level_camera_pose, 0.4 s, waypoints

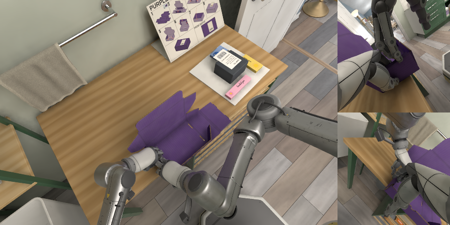R -51 734 90, 0 100 0, -81 0 59, 99, tips 9 -7 134, 25 109 135, 6 109 134, -11 109 131. L -122 795 167, 15 98 12, -78 19 -60, 4, tips 17 -39 132, 25 -60 135, 6 -60 135, -11 -61 131. Base. Camera 1627, -8 89 44, 100 9 0
R487684273500600500419500559099t500500500i500500500m500500500r500500500 L470699292515598512422519440004t500500500i500500500m500500500r500500500 B500500500

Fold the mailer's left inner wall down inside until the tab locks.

R487689273502600499419502559099i500500501m501499503 L470700292515598512422519440000t493488496i499505498m500506497r500501499
